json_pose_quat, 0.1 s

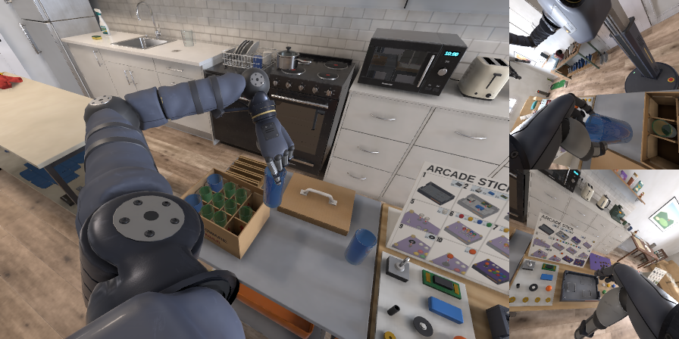R 451 -217 1270, 0 0 -100, 100 0 0, 96, tips 15 -12 123, 21 106 124, 4 106 125, -13 107 122, -28 104 102. L 382 375 1091, 20 -8 -98, 37 93 0, 33, tips 15 -14 124, 15 -79 125, 6 -45 63, -10 -42 56, -22 -42 51. Base. Head 54 42. Camera 99 68 1474, 43 60 -67, 81 -58 0
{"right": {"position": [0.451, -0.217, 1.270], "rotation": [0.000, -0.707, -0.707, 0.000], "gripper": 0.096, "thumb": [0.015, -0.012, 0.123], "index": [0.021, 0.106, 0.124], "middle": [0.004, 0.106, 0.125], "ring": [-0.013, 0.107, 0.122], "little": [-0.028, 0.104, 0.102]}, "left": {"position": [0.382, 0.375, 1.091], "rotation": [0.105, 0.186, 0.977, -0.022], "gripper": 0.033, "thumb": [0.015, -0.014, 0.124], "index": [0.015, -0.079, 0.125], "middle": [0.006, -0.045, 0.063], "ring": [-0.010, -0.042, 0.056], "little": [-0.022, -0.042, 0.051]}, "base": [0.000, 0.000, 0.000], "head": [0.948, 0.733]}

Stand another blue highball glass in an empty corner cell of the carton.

{"left": {"position": [0.376, 0.421, 1.091], "rotation": [0.103, 0.186, 0.977, -0.019], "gripper": 0.018, "thumb": [0.016, -0.033, 0.122], "index": [0.016, -0.062, 0.123], "ring": [-0.011, -0.042, 0.056], "little": [-0.021, -0.041, 0.051]}, "head": [0.946, 0.733]}
